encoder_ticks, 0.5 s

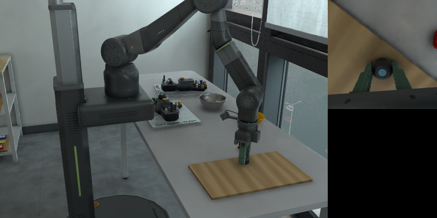R joints 42 67 77 0 36 5, 421 -419 25, 0 0 -100, 74 68 0, 36. Torso joints 525. Base. Camera -165 -1411 637, 26 90 -35, 96 -28 0
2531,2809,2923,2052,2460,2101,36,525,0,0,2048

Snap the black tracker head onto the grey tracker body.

2463,2727,3022,2052,2445,2133,0,525,0,0,2048
